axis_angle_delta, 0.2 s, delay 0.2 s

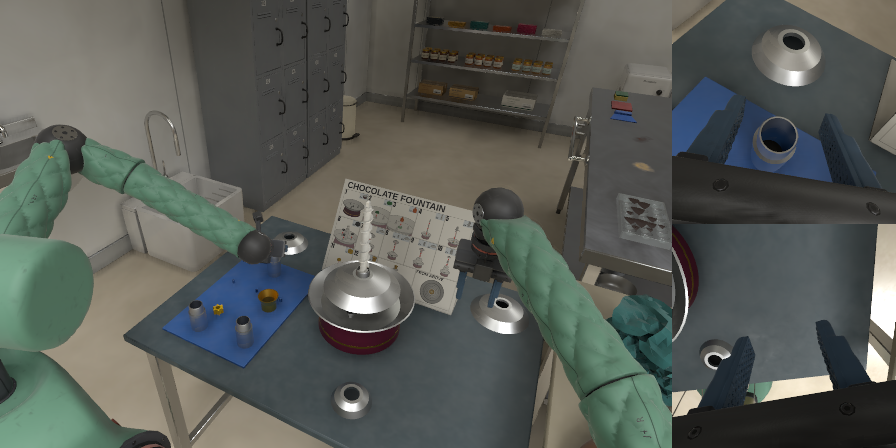R 708 -445 272, 1 0 -100, 9 -100 0, 54. L 834 158 107, 77 27 -58, 34 -94 1, 64. Base. Camera -51 -490 885, 76 37 -54, 46 -89 3

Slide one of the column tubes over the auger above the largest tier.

right position: 0.1 0.0 0.0
left position: 0.1 0.0 -5.3; rotation: 0.62 -0.40 0.68 0.7
base: 0.0 0.0 0.0
